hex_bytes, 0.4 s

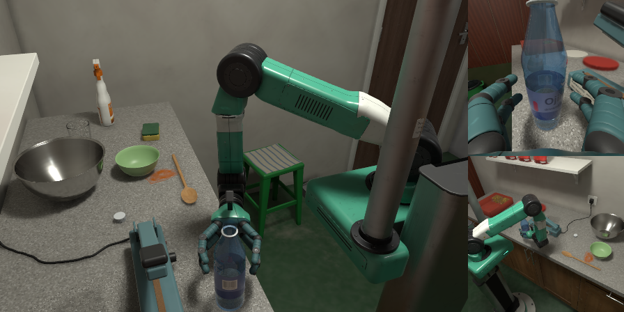R -7 609 553, -2 17 -99, -100 0 2, 88, tips 18 -53 147, 18 50 146, -18 50 146, -18 -50 146. Camera 710, 0 52 85, 100 0 0

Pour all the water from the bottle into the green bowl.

7FE8018368008008006958008458058007B67FF8007B67FF80084F7FF
